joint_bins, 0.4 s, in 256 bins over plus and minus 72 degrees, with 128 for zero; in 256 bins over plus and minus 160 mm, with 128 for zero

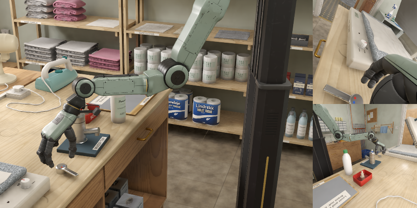R joints -22 23 72 14 -60 -23, 654 295 58, 0 0 -100, 74 67 0, 67, tips 19 13 149, 31 99 150, 8 99 150, -14 48 79. Torso joints 803. Camera 306 1645 850, 1 -92 -40, -100 -1 1

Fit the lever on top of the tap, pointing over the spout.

128 128 122 129 134 126 124 128 132 128 128 123 128 128 123 128 128 128 128 128
